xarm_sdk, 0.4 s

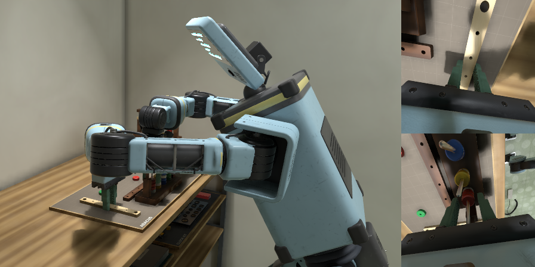R 442 62 85, 0 0 -100, -100 1 0, 38. L 525 186 27, 0 0 -100, 5 100 0, 23. Base. Camera -96 1140 573, 32 -91 -26, -94 -34 5
right.set_servo_cartesian([441.6, 62.0, 85.4, 180.0, -0.2, -90.4])
right.set_gripper_position(291)
left.set_servo_cartesian([525.5, 186.2, 26.6, 180.0, 0.1, 177.0])
left.set_gripper_position(176)
base.move(0.0, 0.0, 0.0)

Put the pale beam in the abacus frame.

right.set_servo_cartesian([442.0, 59.7, 132.2, 179.9, -0.2, -90.4])
left.set_servo_cartesian([522.1, 179.5, 65.7, 179.9, 0.1, 167.7])
left.set_gripper_position(0)
base.move(0.0, -0.2, 0.0)
